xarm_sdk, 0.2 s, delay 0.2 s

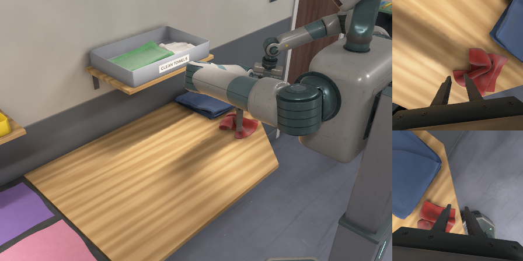R 568 -393 111, 5 2 -100, -89 -45 -5, 41. L 546 -178 67, 3 -4 -100, 64 -76 5, 39. Base. Camera -299 1010 1015, 56 -61 -56, -73 -68 0
right.set_servo_cartesian([568.5, -393.2, 110.7, -177.0, 0.1, -63.3])
right.set_gripper_position(274)
left.set_servo_cartesian([546.2, -178.2, 66.8, 177.2, 0.1, 40.1])
left.set_gripper_position(260)
base.move(0.0, 0.0, 0.0)

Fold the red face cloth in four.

right.set_servo_cartesian([569.6, -391.6, 111.3, -177.0, 0.0, -63.3])
left.set_servo_cartesian([545.5, -176.0, 66.8, 177.2, 0.1, 40.1])
